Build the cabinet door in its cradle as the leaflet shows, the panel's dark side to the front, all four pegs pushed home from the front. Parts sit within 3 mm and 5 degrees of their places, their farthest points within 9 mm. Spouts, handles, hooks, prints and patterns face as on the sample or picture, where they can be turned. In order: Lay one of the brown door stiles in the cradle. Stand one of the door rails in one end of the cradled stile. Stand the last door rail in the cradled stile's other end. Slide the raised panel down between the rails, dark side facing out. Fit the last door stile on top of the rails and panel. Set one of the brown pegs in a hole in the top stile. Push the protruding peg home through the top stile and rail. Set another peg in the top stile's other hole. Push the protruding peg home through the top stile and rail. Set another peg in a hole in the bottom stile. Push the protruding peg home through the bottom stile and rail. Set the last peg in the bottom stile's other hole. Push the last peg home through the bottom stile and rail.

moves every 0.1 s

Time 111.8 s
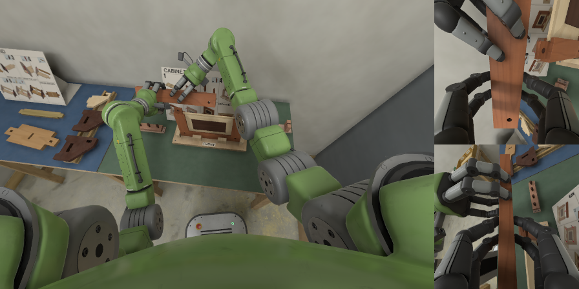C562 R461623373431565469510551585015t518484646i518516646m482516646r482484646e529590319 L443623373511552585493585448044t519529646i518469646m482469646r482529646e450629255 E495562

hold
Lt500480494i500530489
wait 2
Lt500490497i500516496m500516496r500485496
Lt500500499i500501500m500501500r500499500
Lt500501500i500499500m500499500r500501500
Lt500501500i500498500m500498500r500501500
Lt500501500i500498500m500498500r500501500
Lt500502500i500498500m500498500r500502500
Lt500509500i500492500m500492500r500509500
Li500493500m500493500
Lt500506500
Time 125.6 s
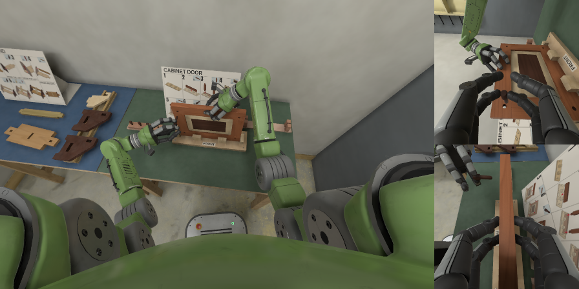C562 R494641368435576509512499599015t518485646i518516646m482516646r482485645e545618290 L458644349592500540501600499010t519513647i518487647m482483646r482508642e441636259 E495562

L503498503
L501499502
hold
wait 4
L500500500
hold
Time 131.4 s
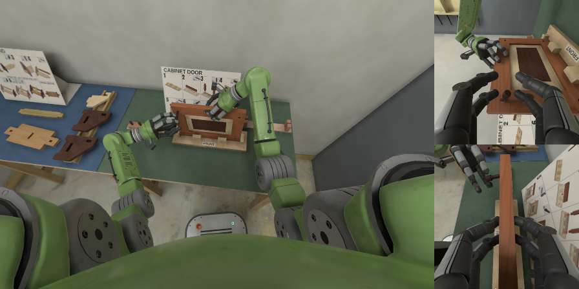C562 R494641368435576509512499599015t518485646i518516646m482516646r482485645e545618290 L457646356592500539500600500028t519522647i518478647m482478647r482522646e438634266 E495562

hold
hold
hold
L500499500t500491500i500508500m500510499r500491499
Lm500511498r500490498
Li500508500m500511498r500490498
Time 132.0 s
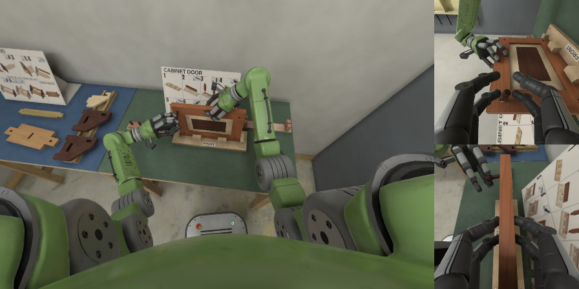C562 R494641368435576509512499599015t518485646i518516646m482516646r482485645e545618290 L457646357592500540500600500016t519516647i518483647m482485646r482516646e438634266 E495562

Lm500511497r500490498
Lm500512496r500490498
Lr500490497
hold
hold
hold
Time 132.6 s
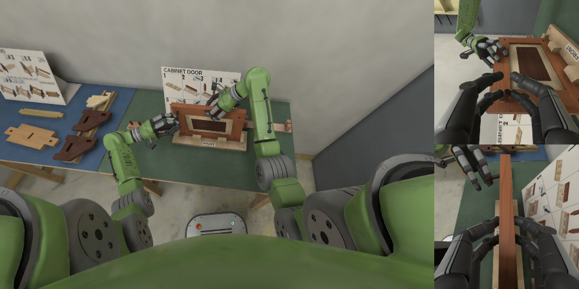C562 R494641368435576509512499599015t518485646i518516646m482516646r482485645e545618290 L457646357592500540500600500010t519513647i518487647m482487646r482513646e438634266 E495562

L501498499
L501496499499501499500
L501495499
L501495500500500500500
L501496499
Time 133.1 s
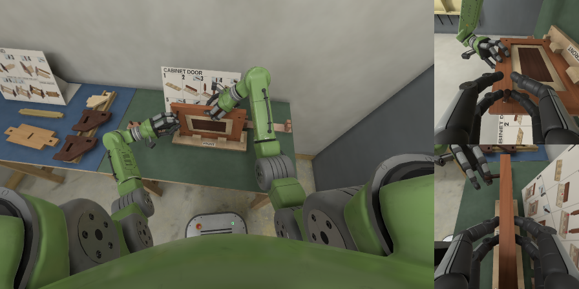C562 R494641368435576509512499599015t518485646i518516646m482516646r482485645e545618290 L457644357592500539500600500010t519513647i518487647m482488646r482514646e438634266 E495562

L501497499
hold
hold
hold
Lm500494499r500506500
Lr500507500
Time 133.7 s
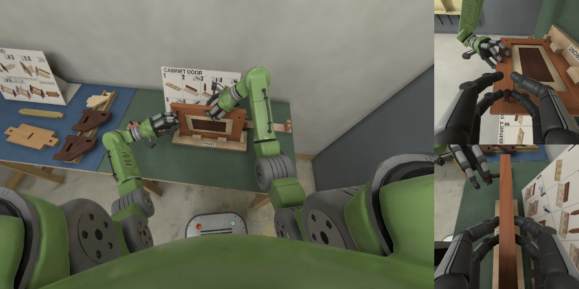C562 R494641368435576508512499599015t518485646i518516646m482516646r482485645e545617290 L457644357592500539500600500010t519513647i518487647m482488645r482515646e438634266 E495562

Lm500494499r500507500
Lm500494501r500503500
Lm500498502r500499501
hold
Lm500501501r500498500
hold
Lr500499500
hold
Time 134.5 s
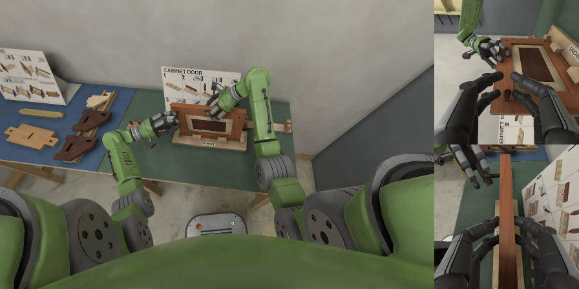C562 R494641368435576509512499599015t518485646i518516646m482516646r482485645e545618290 L457644357592500539500600500010t519513647i518487647m482482646r482518647e438634266 E495562

hold
L500499492
L499499486
L498499485500498500500
L499499488500496500500
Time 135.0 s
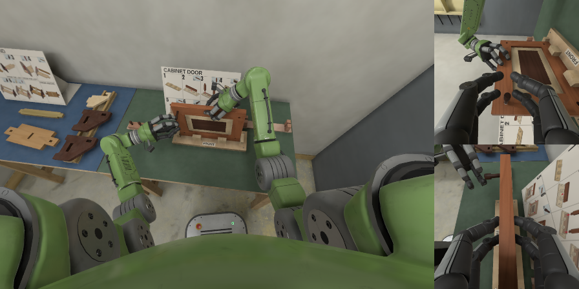C562 R494641368435576509512499599015t518485646i518516646m482516646r482485645e545618290 L457644352591500541500600500010t519513647i518487647m482482646r482518647e440635262 E495562

L500500494500495500500
L501500500500494500500
hold
hold
hold
Lt500497500i500503500m500502500r500497500
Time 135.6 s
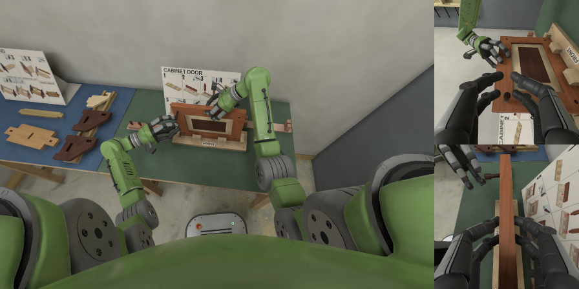C562 R494641368435576509512499599015t518485646i518516646m482516646r482485645e545618290 L457644352588500547500600499010t519513647i518487647m482482646r482518647e442636258 E495562

Lt500494500i500505500m500504500r500495500
Li500505500m500504500r500495500
Lt500494500i500506500m500504500r500494500
Li500505500m500505500r500494500
Lr500494500
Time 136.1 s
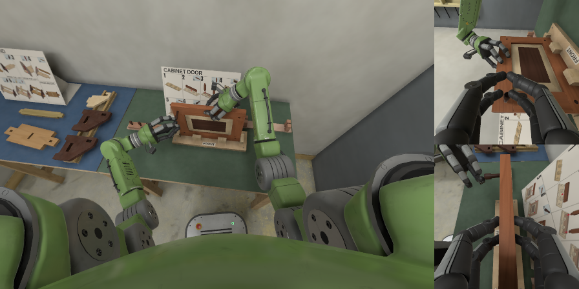C562 R494641368435576509512499599015t518485646i518516646m482516646r482485645e545618290 L457644352588500547500600499000t519506647i518493648m482488646r482510647e442636258 E495562

Lm500505500r500494500
Lm500505500r500495500
Lm500505500
Lm500505500
Lt500495498i500507497m500504498r500495498
Lr500494497
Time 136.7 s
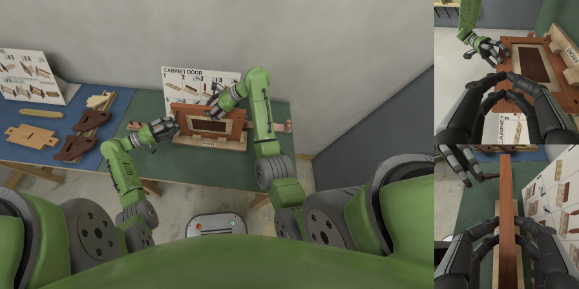C562 R494641368435576509512499599015t518485646i518516646m482516646r482485645e545618290 L457644352588500547500600499000t519506648i518493648m482493647r482506648e442636258 E495562

L501500500501499500500
L502501502t500495498i500507497
L503502504m500504498r500494498
R500503498 L502501504m500505498
R500503496 L502499504m500505498r500495498
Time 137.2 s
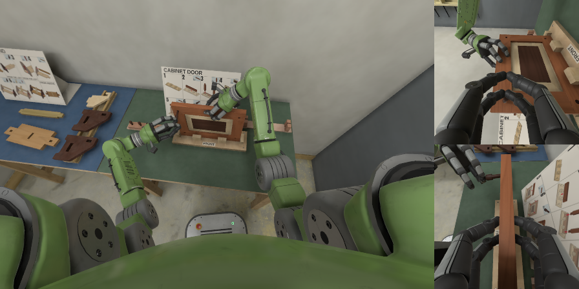C562 R494641368435576509513499599015t519485646i518516646m482516646r482485645e545618290 L457644353588500547500600500000t519506647i518493648m482491646r482503646e442636258 E495562

R500503495 L501497504t500496498m500505498r500496498
R499503494 L501496505m500505498
hold
Ri499453469m499454469r499542471 Lr500497499
Ri499453468m499454468r499542471 L500497503i500506497
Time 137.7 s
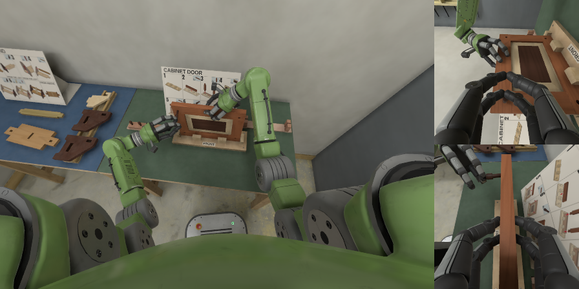C562 R494641368436576510513499599015t519486645i518517646m482517646r482486645e545618290 L457644354588500547500600500000t519506647i518494647m482491647r482503645e442636259 E495562

Lm500505498
Lt500496498
R499504494 L500497504t500497498r500498500
R499504492 L500496506m500505498
L501496508t500497498
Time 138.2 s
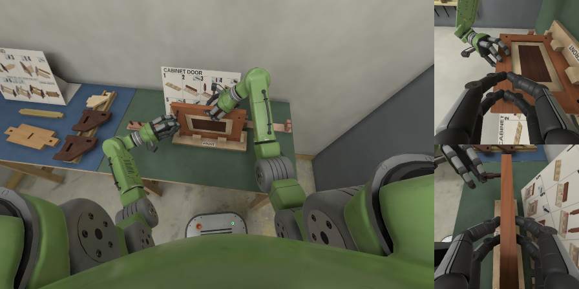C562 R493641368436576510513498599015t519487645i518518646m482518646r482486645e545618289 L457644355588500547500600500000t519506647i518494647m482490647r482502645e442636259 E495562

R499505492 L501496509i500505498r500499500
R499505492 L501497510m500505498
L501496510
R499505492 L501496510t500497498m500505498
L501497510
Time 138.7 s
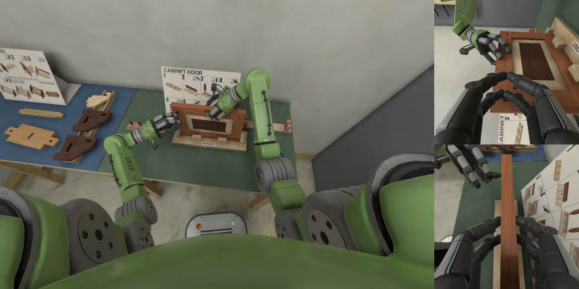C562 R493641367436576510513498599015t519487645i518518646m482518646r482487645e545618289 L458644357588500547500600500000t519506646i518494647m482490647r482502644e441635261 E495562

L501497511m500504498
L501496511r500501501
R499505492 L501496510i500504498r500501501
L501496510
R498506491 L501496509
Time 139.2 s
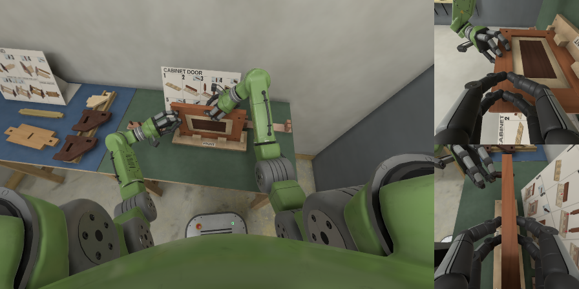C562 R493641367436576510514498599015t519489645i518520646m482519646r482488644e545618288 L458644360588500547500600500000t519507646i518494647m482489647r482501642e440635263 E495562

R498506489 L501495509i500504498r500502502
hold
hold
R499505493 L500495503
R499504495t500525485i500451471m500453472r500534476 L499495498t500500499i500501499m500502499r500506504
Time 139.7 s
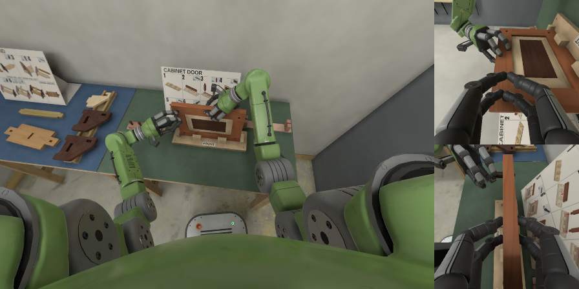C562 R493641367435576510514498599015t519490644i518521647m482521646r482489644e545619288 L458644360588500547500600500000t519507646i518494646m482489647r482502642e440635263 E495562

R500503499t500523486i500454473m500455474r500533478 L498497493t500509500i500491500m500494499r500514504
R501502503t500522487i500456475m500457476r500531480 L498500488500500499500t500517500i500483500m500487500r500521503
R501502503t500523487i500459478m500461479r500531481 L496502486498499498500t500516501i500483501m500486501r500519502
R501502501t500523488i500462480m500463481 L493504487496498498500m500491501r500511501
Rm500464481r500531482 L490506492494497496500t500503500i500495500m500497500
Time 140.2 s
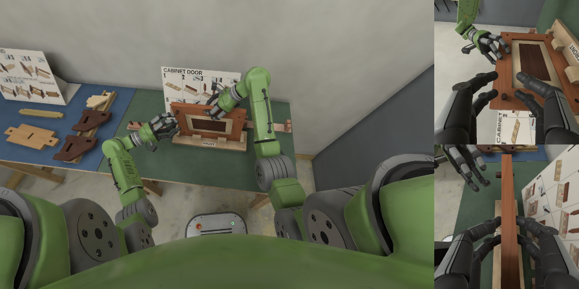C562 R494641368435576509512499599015t519487645i518519646m482519646r482487645e545617290 L455645355587500550502600496031t519524647i518477647m482476647r482523646e442636259 E495562

Ri500463481 L488508497492495494500t500499500i500499500r500501500
Rt500522488m500465482 L486509503489493493500t500499500m500501500
L483510507487492492500t500499500i500501500
L482511509486492492500r500499500
Ri500464482 L482511509486491491500
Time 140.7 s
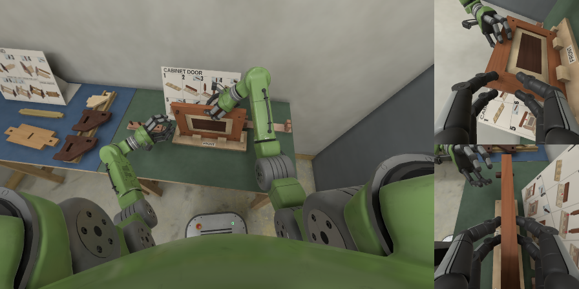C562 R494641368435576509512499599016t519487645i518519646m482519646r482487645e545617290 L447650358580500560518595476030t519523647i518477647m482477647r482523646e441636258 E495562

L482511509486491491500t500499500i500501500m500501500
L483510509486491492500r500499500
L483510509486491492500
L482510509486491491500
L482510510486491491500
